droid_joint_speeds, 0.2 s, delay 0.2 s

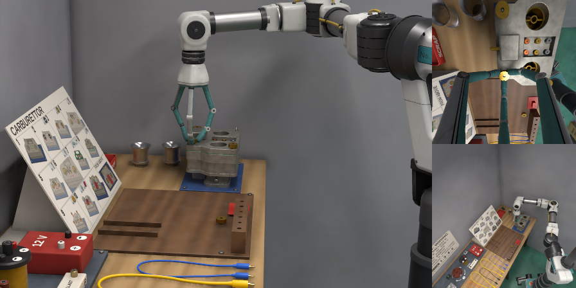R joints 84 113 -87 95 -88 86 47, 253 -654 123, 0 0 -100, -42 91 0, 19, tips 0 -16 199, 14 8 199, -14 8 199. Torso joints 396. Base. Camera 1109 966 644, -48 -83 -28, -87 49 2

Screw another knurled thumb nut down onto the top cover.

[-0.11, 0.02, 0.11, 0.02, 0.06, -0.01, 2.25, 0.98, 0.000, 0.000, 0.000, 0.000, 0.000, 0.000, 0.000, 0.000, 0.000, -0.026, 0.000, 0.000, 0.00]
